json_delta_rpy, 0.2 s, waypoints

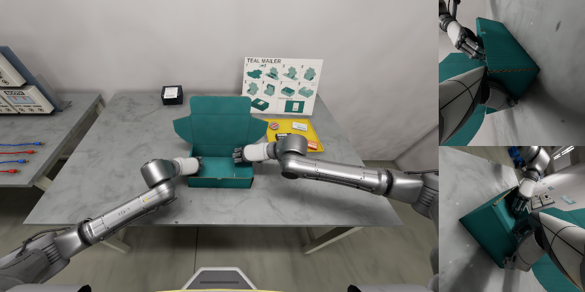R 582 -114 59, 49 13 -86, -5 99 12, 50, tips 14 20 134, 24 89 135, 6 83 136, -11 80 131. L 575 132 27, 68 18 -71, -16 98 10, 4, tips 19 -51 134, 24 -71 134, 7 -72 135, -11 -73 131. Base. Head 0 49. Camera 130 -1 670, 65 0 -76, 0 -100 0

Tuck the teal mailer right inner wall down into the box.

{"right": {"position": {"x": -1.4, "y": -3.4, "z": -5.9}, "rotation": {"roll": -5.3, "pitch": -6.6, "yaw": -3.2}, "grip": 0.46, "thumb": {"thumb_x": 1.0, "thumb_y": 3.0, "thumb_z": 0.0}, "index": {"index_x": 0.2, "index_y": -0.3, "index_z": 0.1}, "middle": {"middle_x": 0.0, "middle_y": 0.6, "middle_z": -0.6}, "ring": {"ring_x": 0.0, "ring_y": -5.0, "ring_z": 0.0}}, "left": {"position": {"x": 0.9, "y": 1.8, "z": -9.9}, "rotation": {"roll": 0.6, "pitch": -3.5, "yaw": 0.5}, "grip": 0.00, "thumb": {"thumb_x": 4.0, "thumb_y": -30.9, "thumb_z": -16.8}, "index": {"index_x": -1.1, "index_y": 11.0, "index_z": -3.9}, "middle": {"middle_x": -0.6, "middle_y": 11.0, "middle_z": -3.9}, "ring": {"ring_x": 0.0, "ring_y": 4.5, "ring_z": -1.2}}, "base": {"forward": -0.1, "left": -0.1, "turn_left": 0.0}, "head": {"pan": 0.1, "tilt": 0.0}}
